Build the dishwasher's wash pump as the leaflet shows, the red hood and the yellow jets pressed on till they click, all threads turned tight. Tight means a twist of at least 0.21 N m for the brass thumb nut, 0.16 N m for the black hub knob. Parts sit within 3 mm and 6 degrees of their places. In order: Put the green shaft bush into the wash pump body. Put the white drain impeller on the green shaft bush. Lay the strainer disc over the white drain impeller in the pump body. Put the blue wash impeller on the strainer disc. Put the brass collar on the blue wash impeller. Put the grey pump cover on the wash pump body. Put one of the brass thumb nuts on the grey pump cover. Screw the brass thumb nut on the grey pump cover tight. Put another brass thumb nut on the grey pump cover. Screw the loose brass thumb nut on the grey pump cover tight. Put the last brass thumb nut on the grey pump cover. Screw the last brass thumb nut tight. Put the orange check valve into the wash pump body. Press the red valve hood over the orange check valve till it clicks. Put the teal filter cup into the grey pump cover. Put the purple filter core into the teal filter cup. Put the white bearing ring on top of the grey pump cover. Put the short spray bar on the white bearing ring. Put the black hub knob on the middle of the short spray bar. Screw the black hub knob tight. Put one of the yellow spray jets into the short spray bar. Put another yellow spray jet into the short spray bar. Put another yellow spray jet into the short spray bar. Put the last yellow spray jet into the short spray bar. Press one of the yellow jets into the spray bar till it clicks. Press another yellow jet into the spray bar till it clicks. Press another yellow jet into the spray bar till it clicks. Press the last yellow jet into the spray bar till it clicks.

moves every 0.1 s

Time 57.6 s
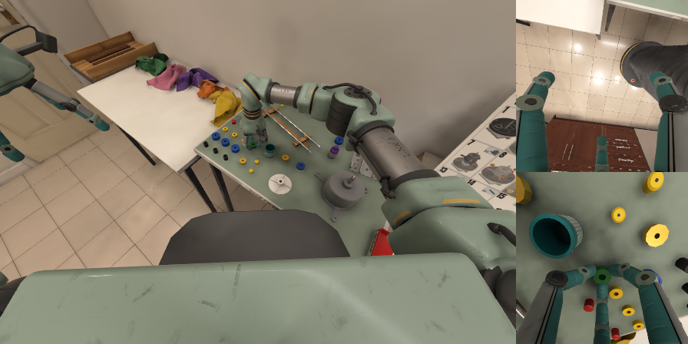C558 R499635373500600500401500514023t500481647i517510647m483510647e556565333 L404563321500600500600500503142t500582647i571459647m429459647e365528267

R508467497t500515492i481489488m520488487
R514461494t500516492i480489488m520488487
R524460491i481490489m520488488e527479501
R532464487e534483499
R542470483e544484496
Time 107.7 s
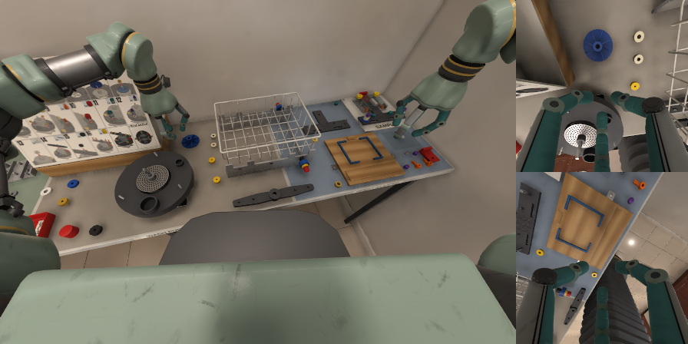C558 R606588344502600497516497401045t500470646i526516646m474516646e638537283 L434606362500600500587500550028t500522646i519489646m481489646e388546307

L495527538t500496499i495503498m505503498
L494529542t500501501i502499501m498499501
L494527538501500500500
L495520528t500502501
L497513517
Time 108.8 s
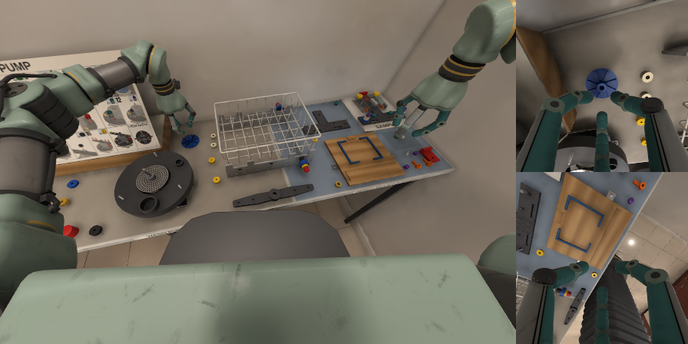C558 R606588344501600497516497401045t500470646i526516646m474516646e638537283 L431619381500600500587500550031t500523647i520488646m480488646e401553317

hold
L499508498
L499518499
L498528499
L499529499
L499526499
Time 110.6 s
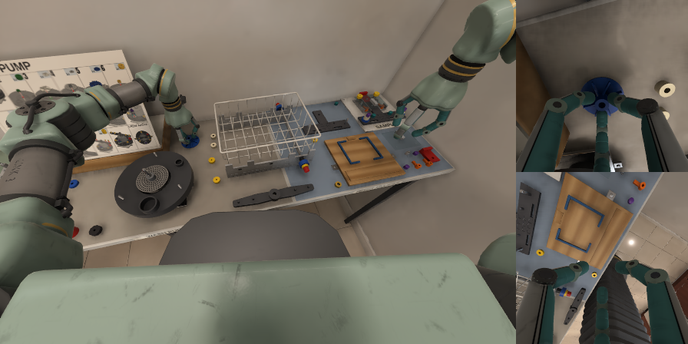C558 R606588344502600497516497401045t500470646i526516646m474516646e638537283 L431634381500600500587500550022t500518647i517490647m483490647e403562317

L499499498t500494500i496502500m504502500
L499497498t500496500i496503500m504503500
L499488497t500498499i499501499m502502499
L499476495t500492496i491505495m509506495
L497460486500502500500t500486492i484509490m517510489
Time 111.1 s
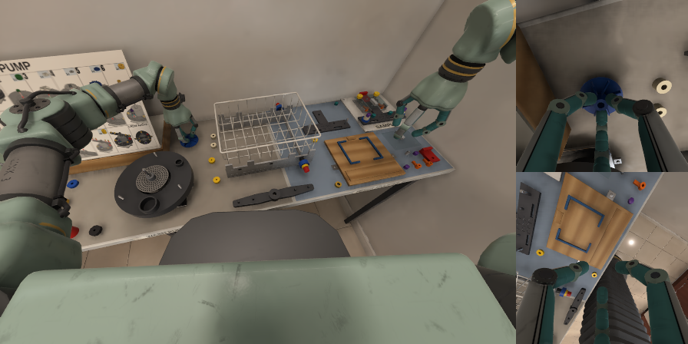C558 R606588344502600497516497401045t500470646i526516646m474516646e638537283 L431631380500600500587500550017t500514647i515491646m485491647e402560316

L494450474500505500500t500483490i480511487m521513486
L491446459500508500500t500484491i481511488m520512487
L489449447500511500500i481510489
L488453439499513500500
L487457435499515500500
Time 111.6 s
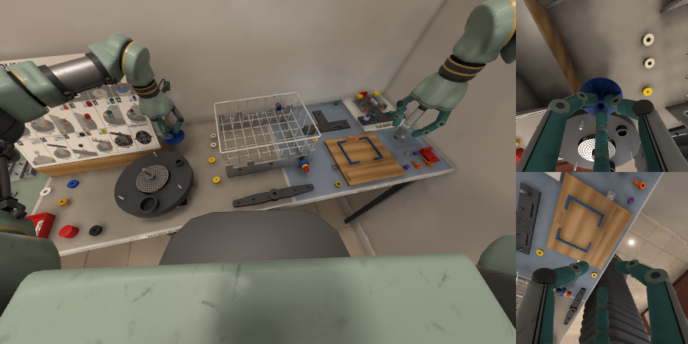C558 R606588344501600497516497401045t500470646i526516646m474516646e638537283 L427608362500600501593500538014t500513646i514492645m485491646e385546305

L487458434499515500500
L487460434499515499500
L488465436499514499500
L489473439499512500500
L491491450499510500500
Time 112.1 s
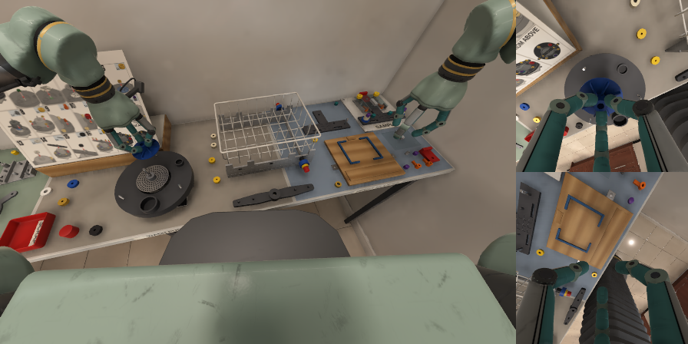C558 R606588344502600497516497401045t500470646i526516646m474516646e638537283 L422592333500600501599500516014t500513646i514492645m485491646e370538285

L493507462499507500500
L496518478499504500500
L498519490499503500500
L499514497
L500508499
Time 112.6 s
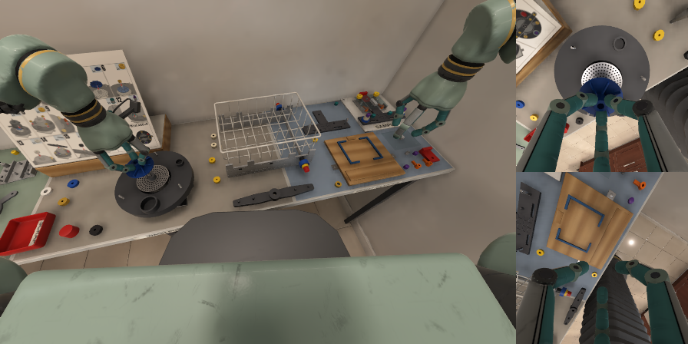C558 R606588344502600497516497401045t500470646i526516646m474516646e638537284 L420598323500600500600500509014t500513646i514492645m485491646e366542278

hold
hold
Lt500485492i481509489m520514487
hold
hold
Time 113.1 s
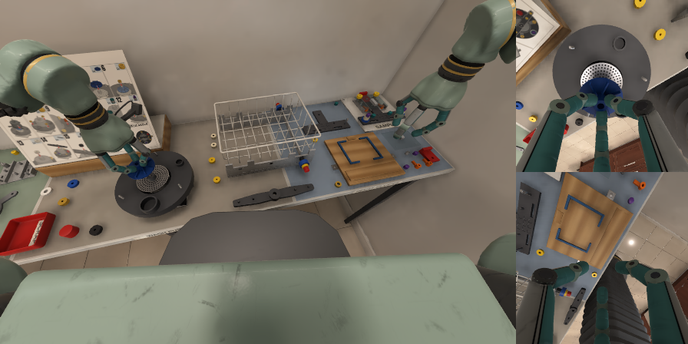C558 R606588344502600497516497401045t500470646i526516646m474516646e638537284 L420599324500600500600500509014t500513646i514492645m485491646e366542278

hold
hold
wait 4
L500502499
L501505499499500501500
L501506499
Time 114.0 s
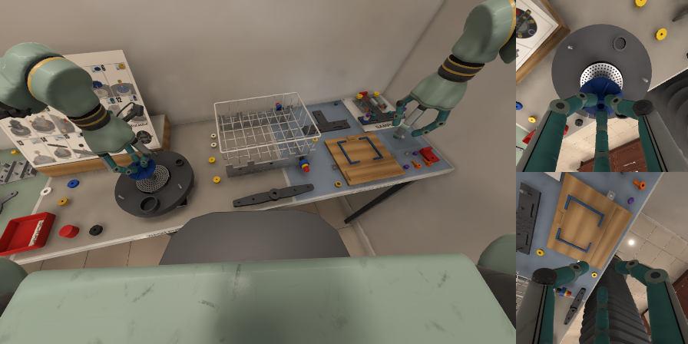C558 R606588344502600497516497401045t500470646i526516646m474516646e638537284 L420600324499600499600501509014t500513646i513492645m485491646e366542278

L501504499
L500503499
L500503499i481508490
L499504498
L499505498
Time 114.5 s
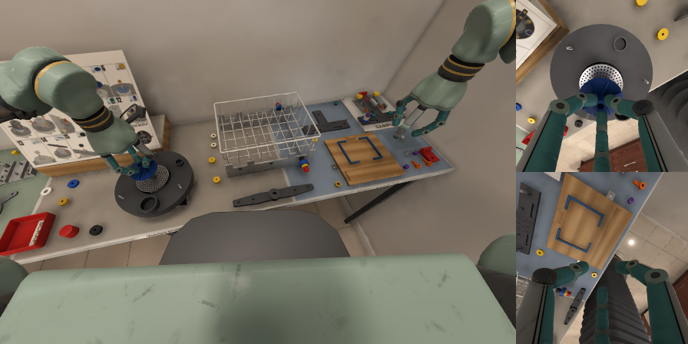C558 R606588344501600497516497401045t500470646i526516646m474516646e638537284 L420601324499600499600501509014t500512646i513492645m485491646e367543279

L499506498
L499508498
L499509498
L498510498i482511489m520512488
L498511498
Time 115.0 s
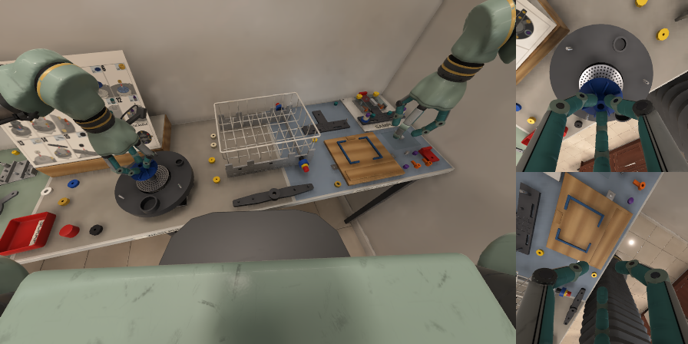C558 R606588345501600497516497401045t500470646i526516646m474516646e637537284 L420602324499600500600501509014t500512646i513492645m485491646e366543279

L498511498
hold
hold
L498508498
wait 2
L498512498t500482490i478513487m523514485
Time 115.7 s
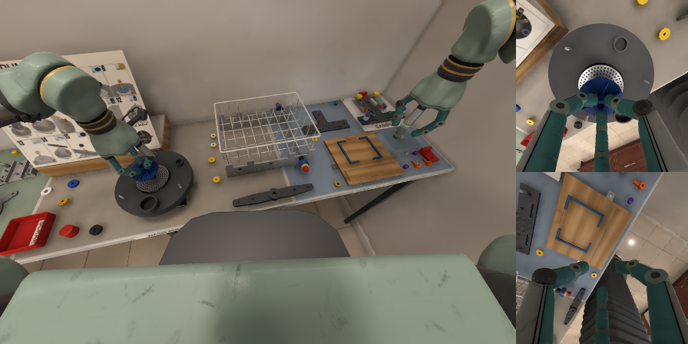C558 R606588345501600497516497401045t500470646i526516646m474516646e637537284 L420603324499600500600501509014t500513646i513492645m485491646e366544280

L498516498t500475485i471517479m531518477
L498519498t500475483i470517477m531519475
L498520498m531519475
L498521498
L498522498
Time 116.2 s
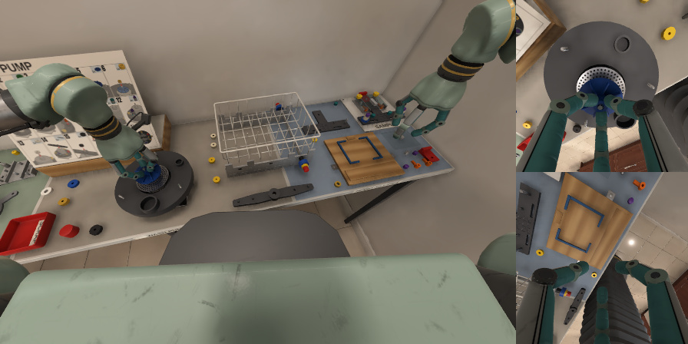C558 R606588345501600497516497401045t500470646i526516646m474516646e637537284 L420607324499600500600501509013t500512645i513493645m486491646e366546280

L498522498
L498521498
L498517498
hold
L497512498
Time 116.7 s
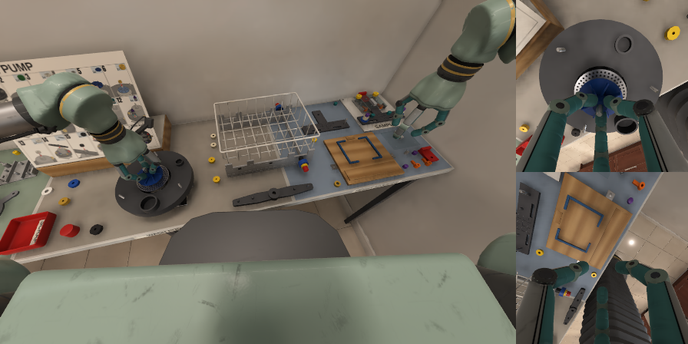C558 R606588345501600497516497401045t500470646i526516646m474516646e637537285 L420610325499600500600501509013t500511644i513492644m486490645e366547281

L497508498
L497504498
L498501497
L498500497
hold
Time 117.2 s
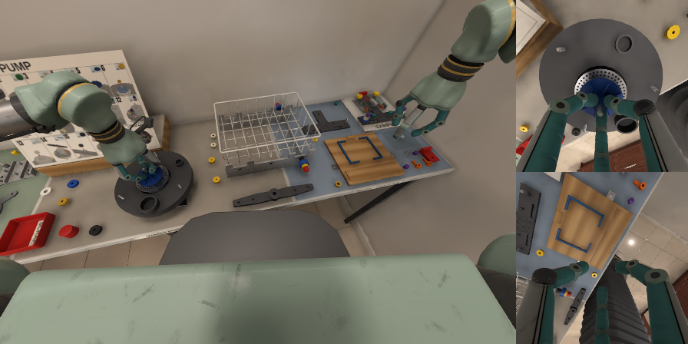C558 R606588345502600497516497401045t500470646i526516646m474516646e638537284 L420610324499600499600501508013t500512645i513493645m486491645e367547279

hold
R492506494500502500500t500503500i497498500m503498500 Lt500481489i476513484m525515484
R483516490501504500500t500504500i496497500 L498499498t500493497i491505496m509506496
R471530483501509500500t500504500m503498500 L498498498t500501500i501500500m499500500
R462540478501513500500t500504500i496498500m503498500 L499495498t500502500i501499500m498499500
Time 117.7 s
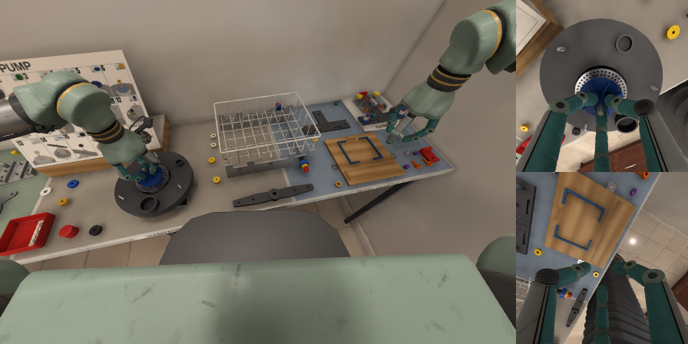C558 R601594342502600498511497401038t500473646i523513646m477514646e638540283 L420610324499600499600501509016t500514646i515493645m485490646e366547279

R455548474501517501500t500501499i498499499 L499484497t500502499i502498499m498498499
R453550473502518501500t500507498i491495497m509495497 L500471496t500502499i502498500m497498500
R455547474502517501500t500502499i498499499m502499499 L502457492t500513500i510493500m490494500
R460542477502515501500t500507498i492495497m508495497 L505451488t500514501i509494501m492496501
R471531483501510501500t500499501i501500501m500500501 L507457485i507495501m494497501
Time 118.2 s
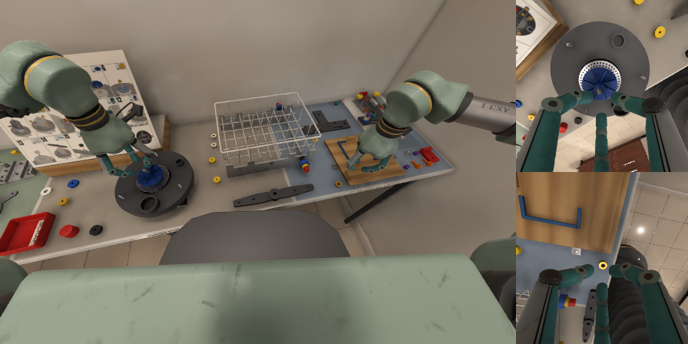C558 R581616331501600500485500401025t500479645i517510644m483510645e637550288 L421596321499600499600501509037t500526646i523487645m477486646e367541278

R481520488501506501500t500504499i493496498m507496498 L507469486m497499501
R490510493500503501500t500496502i505503502m495503502 L504484490i502499501
R494505496i505503502
R498502498500501500500
L500499499
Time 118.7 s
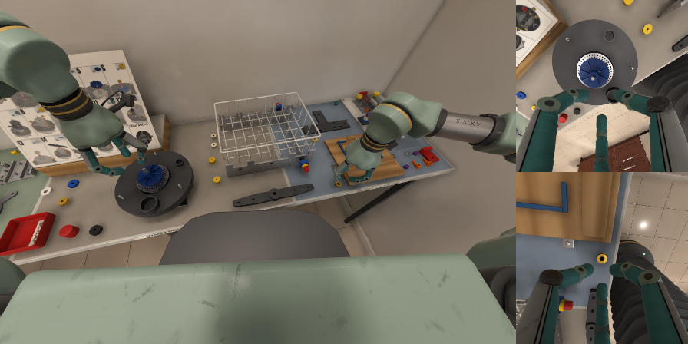C558 R576622328500600500480500402030t500477646i519511646m481511646e635554291 L423588318499600499600501509044t500530646i526485647m474485647e367538277

Lt500501501
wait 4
L501499499
hold
hold
hold
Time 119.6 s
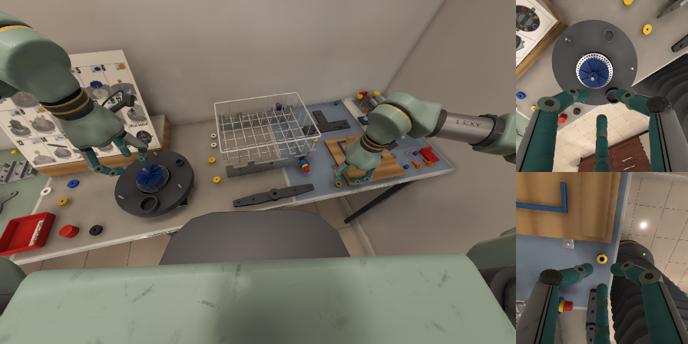C558 R576622328500600500479500402031t500476646i520512646m480512646e635554291 L423588318499600499600501509045t500531647i526485647m474485647e367538278

R500508499
R500518499
R500527499
R500529499
R500525499
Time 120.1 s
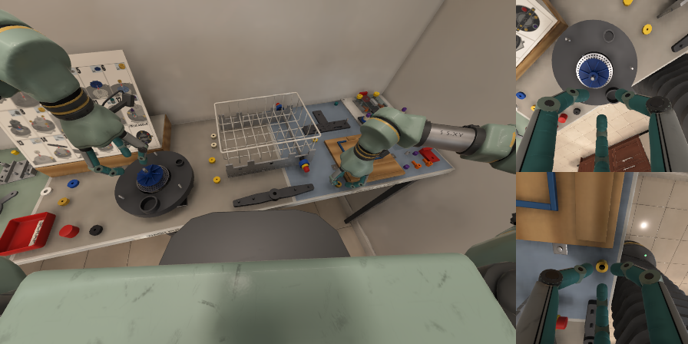C558 R576632328500600500479500402031t500476646i520512646m480512646e634558291 L423588318499600499600501509045t500531647i526485647m474485647e367538277

R500519499e497508503
R501512499e497504503
R501506499e499500502 L500499499
R500502499
hold
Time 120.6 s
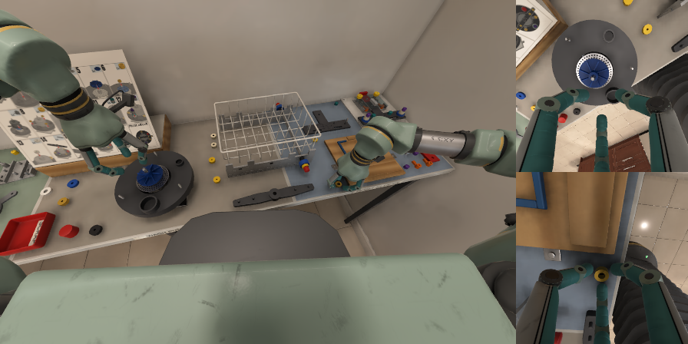C558 R576637328500600500479500402031t500476646i520512646m480512646e634560292 L423588318499600499600501509045t500531647i526485647m474485647e367538278

hold
hold
R500499499t500504500i497498500m502498500
R500500499i496498500m503498500
Rt500505500
Rt500505500i496498500m503498500
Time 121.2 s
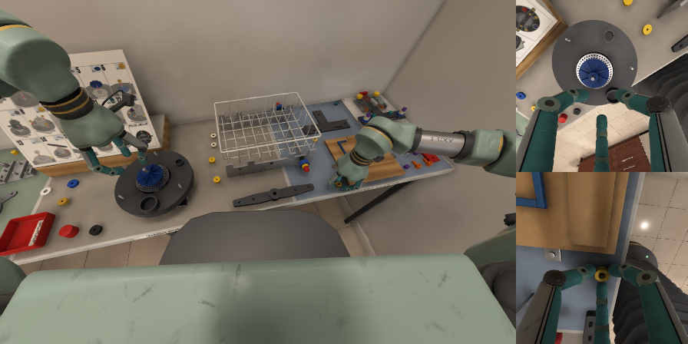C558 R576637328500600500479500402023t500481646i517510646m482510646e634560292 L423588318499600499600501509045t500531647i526485647m474485647e367538278

Rt500505500i496498500m503498500
R500497499t500505500i496498500m503498500
R501488499t500499500i500499500m504498500
R503477500500502500500t500503498i495497497m504498498
R512463504500509500500t500508496i490494494m509495495
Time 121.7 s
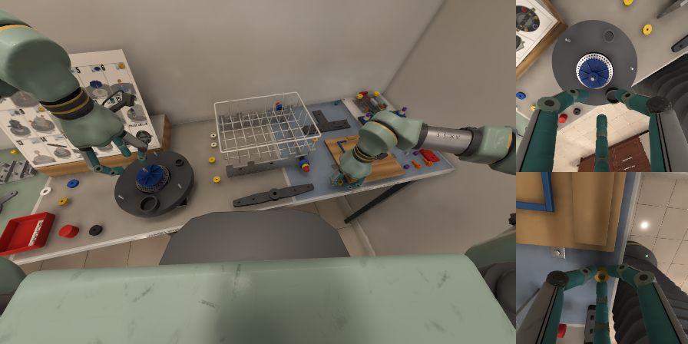C558 R576632328500600500478500403018t500484646i515508646m485509646e634558291 L423588318499600499600501509045t500531647i526485647m474485647e367538277

R522455508500518500500t500512494i486492492m512493492
R536453515500531500500t500511495m512493493
R547457520500543500500
R555462524500550500500
R557466525500552500500
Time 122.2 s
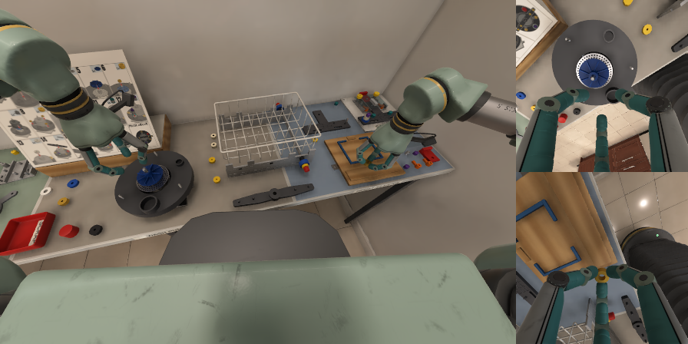C558 R596613337500600500427500432016t500485646i514508646m485508645e640551282 L423588318499600499600501509045t500531647i526485647m474485647e367538278

R554470524500548500500
R548474521500540500500
R538480516500528499500
R526486510500518499500
R514492505
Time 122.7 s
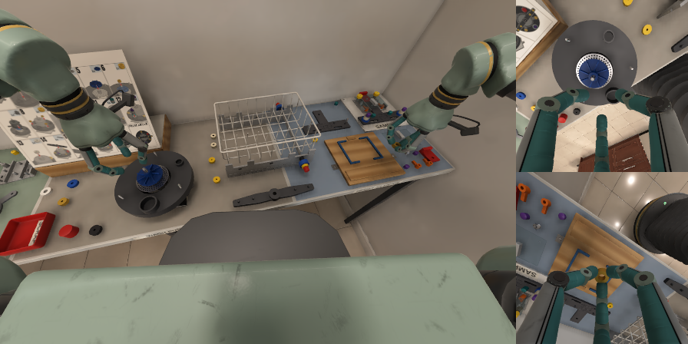C558 R614603345500600500403500476016t500485646i514508646m485508645e641548279 L423588318499600499600501509045t500531647i526485647m474485647e367538278

hold
hold
hold
hold
B500503500
B499508500
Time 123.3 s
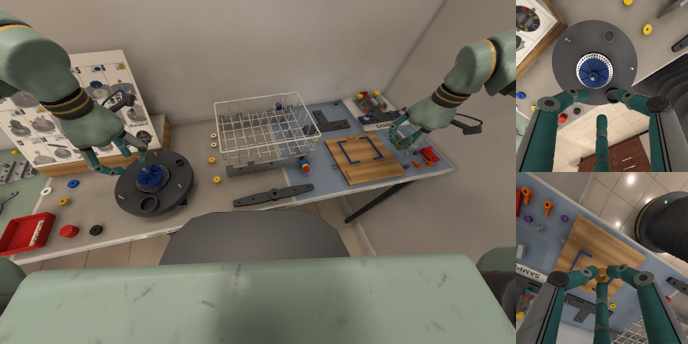C558 R615603345500600500403500477016t500485646i514508646m485508645e641548279 L423588318499600499600501509045t500531647i526485647m474485647e366538278

B497513500
B496518500
B496524500
B495530500
Ri489492494m511493494 B494535500
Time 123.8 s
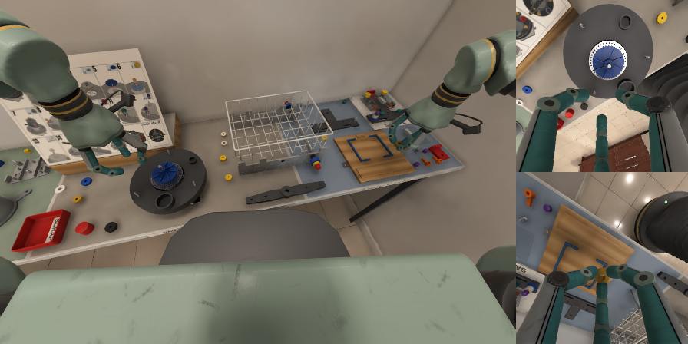C558 R614603345500600500403500477016t500485646i514508646m485508645e642548280 L422588318499600499600501509045t500531647i526485647m474485647e368538277

B493539500
L499499499 B493544500
B492548500
B491552500
B490556500
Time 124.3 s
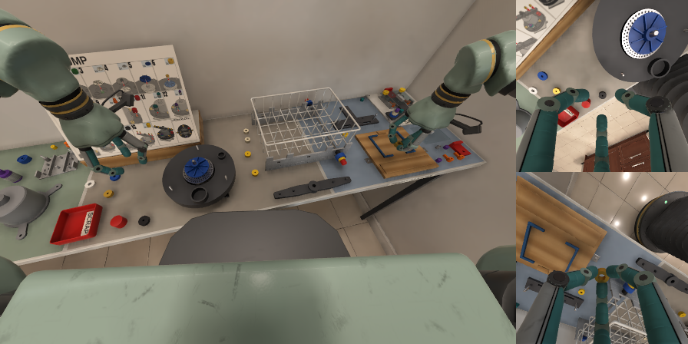C558 R614603345500600500403500477016t500485646i514508646m485508645e643548280 L423588318499600499600501509045t500531647i526485647m474485647e369538278

B490559499
B489562499
B488565500
R499498499 B488568500
B488569500
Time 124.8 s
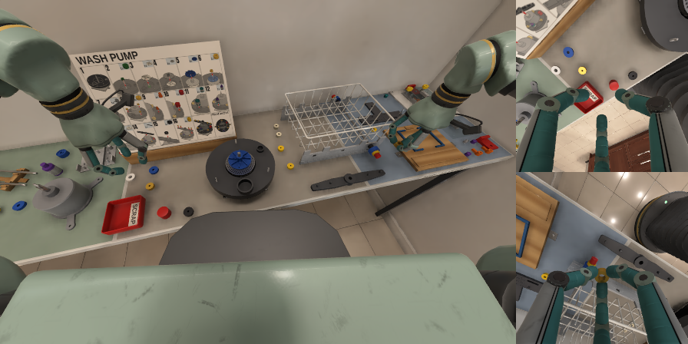C558 R615603345500600500403500477016t500485646i514508646m485508645e644548280 L423588318499600499600501509045t500531647i526485647m474485647e370538278

B488571500
B488572500
B487573500
B487573500
B487573500
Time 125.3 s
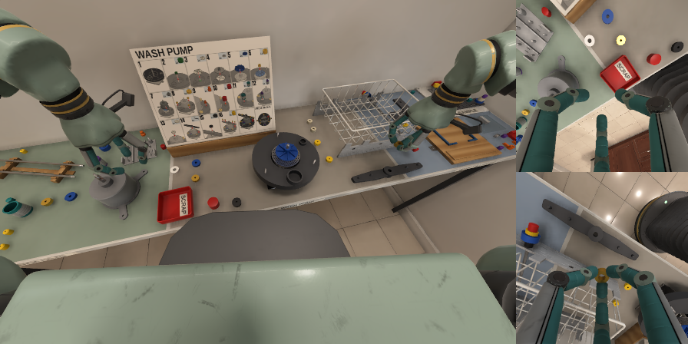C558 R615603345500600500403500477016t500485646i514508646m485508645e645548280 L423588318499600499600501509045t500531647i526485647m474485647e371538278

B488573499
Ri488493494m510492494 B488572499
B488570500
B488568500
B488566500
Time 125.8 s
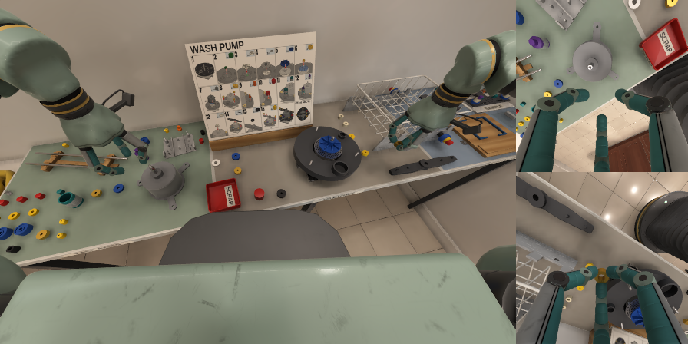C558 R615603345500600500403500477016t500485646i513508646m485507645e645548280 L423588318499600499600501509045t500531647i526485647m474485647e371538278

B489564500
B489561500
B490558500
B490554500
B491550500
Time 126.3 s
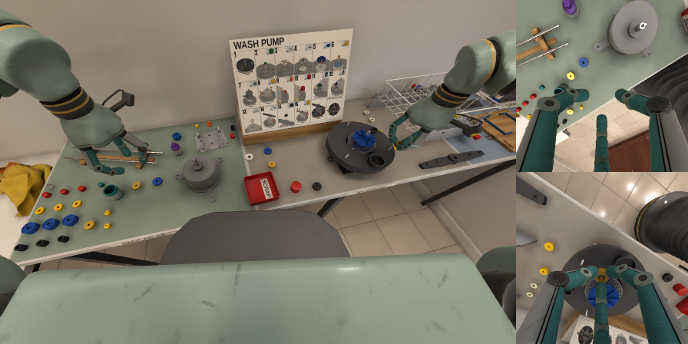C558 R615603345500600500403500477016t500485646i513508646m485507645e644548280 L423588318499600499600501509045t500531647i526485647m474485647e370538278

B492546499
Ri490492494m512494494 B493541499
B494536500
B495532500
B495527500
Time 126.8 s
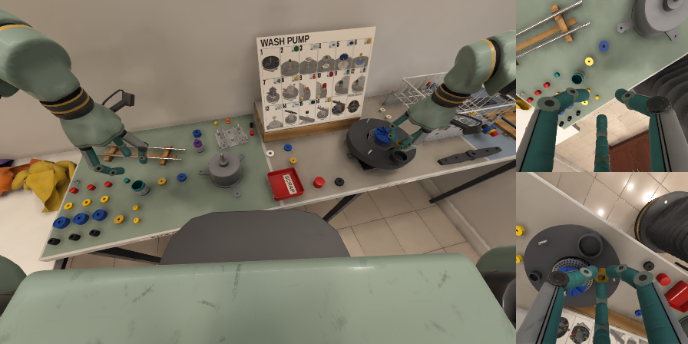C558 R615603345500600500403500477016t500485646i513508646m485508645e641548280 L423588318499600499600501509045t500531647i526485647m474485647e367538278

B496521500
B497516500
B498511500
hold
hold
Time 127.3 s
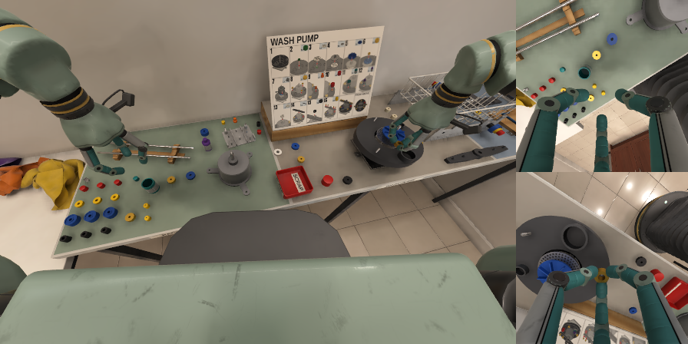C558 R615603345500600500403500477016t500485646i513507646m485508645e642548280 L423588318499600499600501509045t500531647i526485647m474485647e368538278

hold
hold
hold
hold
R502495505
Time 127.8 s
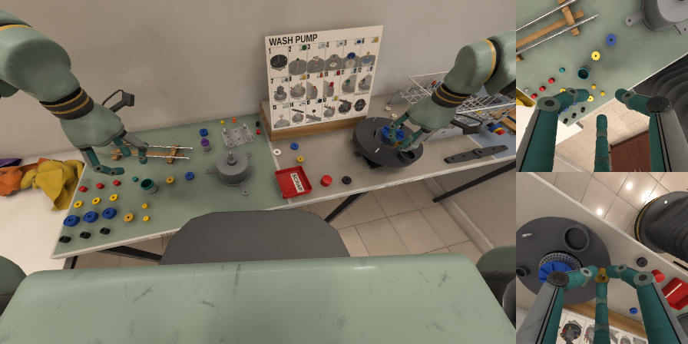C558 R615603345500600500403500477016t500485646i513507646m485508645e641548279 L423588318499600499600501509045t500531647i526485647m474485647e367538278

R507491514
R514486527
R519482536
R521481540
R519483538
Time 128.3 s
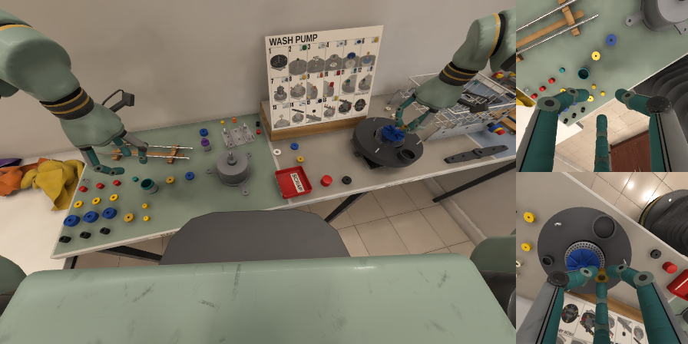C558 R621598358500600500403500477016t500485646i513507646m485508645e636545289 L423588318499600499600501509045t500531647i526485647m474485647e367538278

R515493530
R511505521
R507512511
R503513505
R501509501
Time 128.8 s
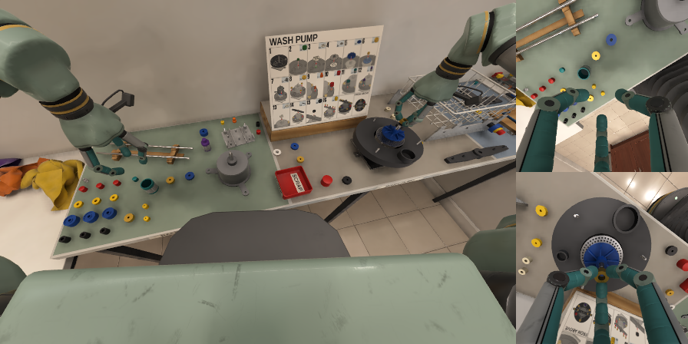C558 R626600367500600500403500477016t500485646i513507646m485508645e631545297 L423588318499600499600501509045t500531647i526485647m474485647e367538277

R500505499
hold
hold
R499499499
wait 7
R500500498
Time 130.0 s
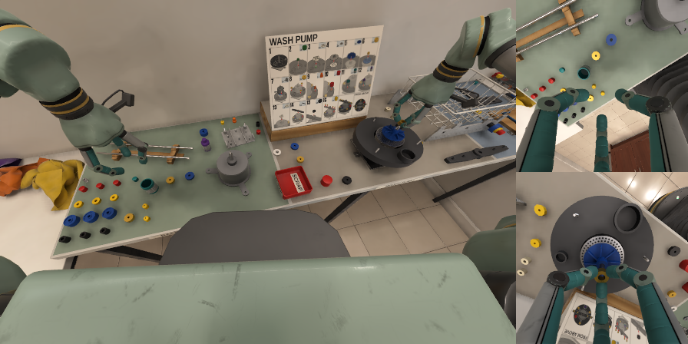C558 R626601368500600500403500477016t500485646i513507646m485508645e631546297 L423588318499600499600501509045t500531647i526485647m474485647e367538277

R500502497500500499500
R500504497
R500504498
R500503499
R499503499
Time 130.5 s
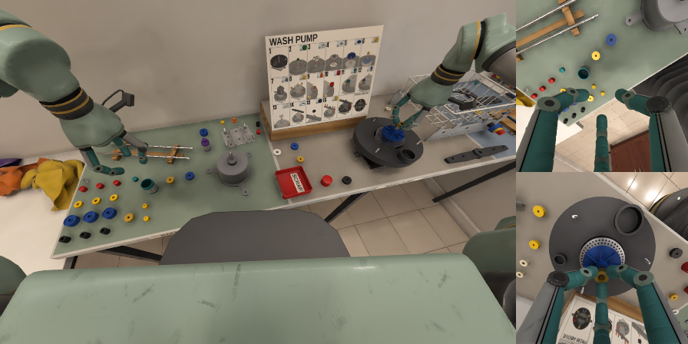C558 R627603367501600500403501477016t500485646i513507646m485508645e631547296 L423588318499600499600501509045t500531647i526485647m474485647e367538277

hold
R499500498
hold
hold
hold
R500503499
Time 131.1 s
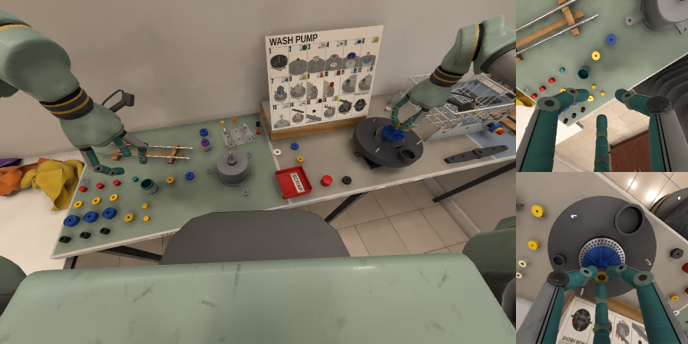C558 R627604367501600500403501477016t500485646i513507646m485508645e631547296 L423588318499600499600501509045t500531647i526485647m474485647e367538277

R500508499t500511494m511492494
R499507499
hold
hold
hold
Rt500506498i495497498m506496498
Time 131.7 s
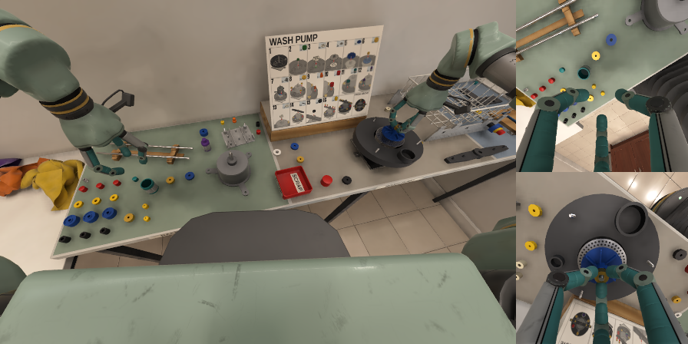C558 R627607367501600500403501477016t500485646i513508646m485508646e631549296 L423588318499600499600501509045t500531647i526485647m474485647e367538277

R500498498t500500501i499500500m501500500
R500496499t500498500i501501500m499501500
R499493499t500498499i502501499m498501499
R497485498t500497499i503501499m497502499
R492477497500498500500t500492500i508504500m493504500
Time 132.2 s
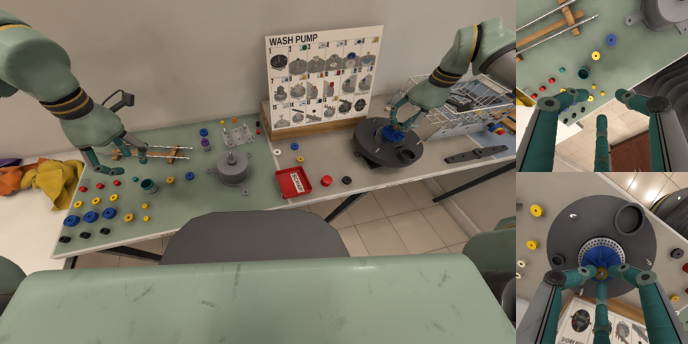C558 R626604367501600500403501477023t500481646i516509645m482510645e631548296 L423588318499600499600501509045t500531647i526485647m474485647e367538277

R475475494500495500500t500490501i510505501m492505501
R457481491500492500500t500492501m494504501
R440489488500488500500t500495500
R431495487500485500500
R426498486500483500500i501501500
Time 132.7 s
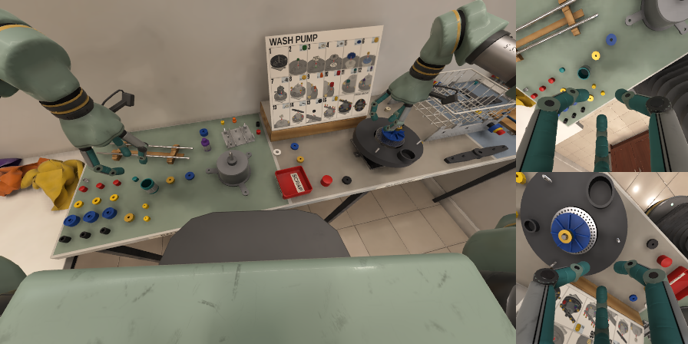C558 R607598364501600500407501463042t500471646i525514647m475514646e630545297 L423588318499600499600501509045t500531647i526485647m474485647e367538278

R426500485500482500500
R426500485500480501500
R426500485500479501500m500501500
R426500485499479501500
R427499485499478501500
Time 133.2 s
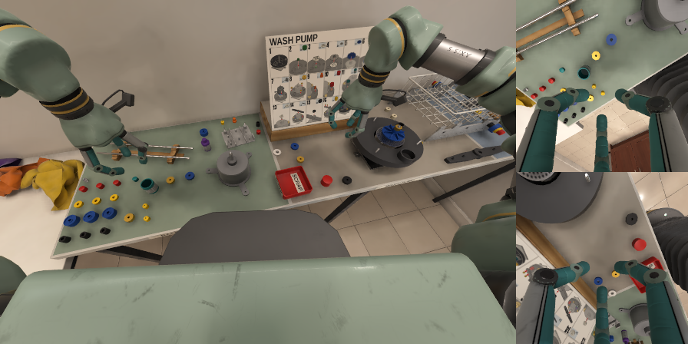C558 R569598357501600500425501433043t500471646i526515647m475515646e622545308 L423588318499600499600501509045t500531647i526485647m474485647e367538278

R427499486500478501500
R427499486500477501500
R427500485500477500500
R427500485500477500500
R427500485500478501500
